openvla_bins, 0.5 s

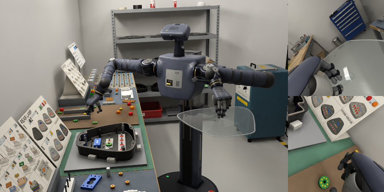R -333 126 1923, 4 96 29, -82 20 -54, 27, tips 16 17 107, 16 76 108, 6 43 74, -10 40 66, -22 39 59. L 362 90 1380, 7 99 11, -14 -10 99, 7, tips 16 -36 124, 24 -58 125, 7 -57 126, -10 -43 56, -22 -42 51. Base. Camera 734, -4 -96 -29

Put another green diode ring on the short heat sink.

128 145 132 128 128 128 73 128 128 128 128 128 128 128 128 128 128 128 128 128 128 128 128 128 128 128 128 128 0 128 128 128 128 128 128 128 128 128 128 128 128 128 128 128 128 128 128
